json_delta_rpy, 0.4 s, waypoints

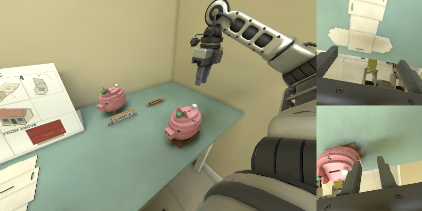R 349 -432 202, 0 0 -100, 3 -100 0, 30. L 321 211 242, 0 0 -100, 0 -100 0, 110. Base. Head -35 35. Camera 112 -51 368, 67 -47 -57, -57 -82 0

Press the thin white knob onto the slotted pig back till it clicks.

{"right": {"position": {"x": 23.9, "y": -41.1, "z": 24.8}, "rotation": {"roll": -0.4, "pitch": -0.2, "yaw": 0.0}}, "left": {"position": {"x": 0.1, "y": -0.1, "z": -0.2}, "rotation": {"roll": 0.0, "pitch": 0.1, "yaw": 0.0}}, "base": {"forward": -0.1, "left": 0.1, "turn_left": 0.0}, "head": {"pan": 0.1, "tilt": 0.0}}
